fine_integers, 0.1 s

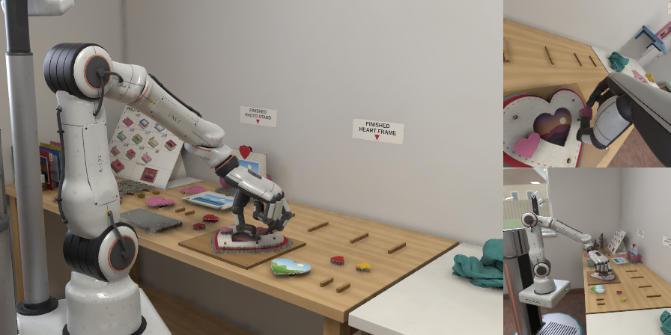R 488 132 826, 4 -2 -100, 89 -45 5, 15, tips 24 41 154, 25 90 156, 9 64 89, -14 60 80, -31 60 73. Base. Camera -134 -1130 1310, 41 89 -21, 91 -42 1
48840,13209,82605,26432,16221,437,1492,2422,4094,15432,2487,9042,15622,911,6389,8921,-1430,6000,7998,-3116,5958,7250,0,0,0

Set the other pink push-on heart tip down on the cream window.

48099,13723,81372,26774,15817,166,0,2511,4609,15283,2580,8484,15394,914,6404,8903,-1468,6053,7991,-3065,5960,7234,0,-2,0
